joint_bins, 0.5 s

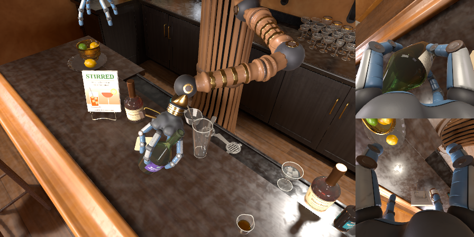R joints -40 105 74 114 70 98 13, 570 -381 378, 0 0 -100, 0 100 0, 195, tips 0 -110 179, 109 0 179, 0 109 179, -109 0 179. L joints 60 88 -95 90 63 -55 145, 891 451 176, 60 5 -80, 24 -96 12, 89, tips 0 53 178, 54 -1 178, -3 -56 178, -55 0 179. Torso joints 487. Camera 1240 927 908, -51 -52 -68, -71 70 0

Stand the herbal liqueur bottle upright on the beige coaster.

128 129 128 128 127 128 128 255 128 128 128 128 128 128 128 128 128 128 128 128 89 152 108 151 123 74 142 96 128 127 127 128 128 127 128 128 128 128 128 128 127
